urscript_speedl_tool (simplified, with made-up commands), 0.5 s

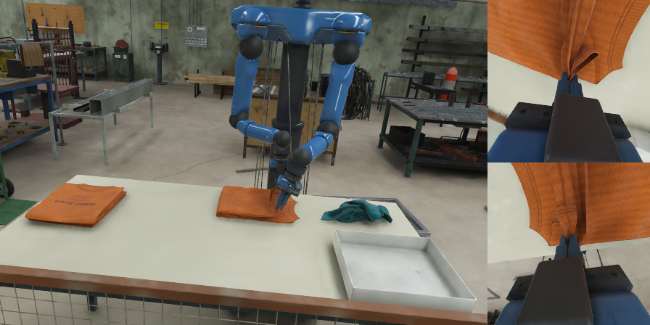R 206 667 1533, 2 100 -4, -100 2 7, 6. L 189 667 1324, -30 95 -2, 95 29 -8, 6. Base. Camera 736, 2 35 94, 100 -6 0

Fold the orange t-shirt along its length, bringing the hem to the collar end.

right: speedl(in_tool([-0.003, -0.029, 0.037, -0.12, -0.05, 0.00]), a=5)
right: rq_move(244)
left: speedl(in_tool([0.003, 0.038, 0.027, 0.02, 0.05, 0.00]), a=5)
left: rq_move(243)
set_base([0.000, 0.000, 0.000])
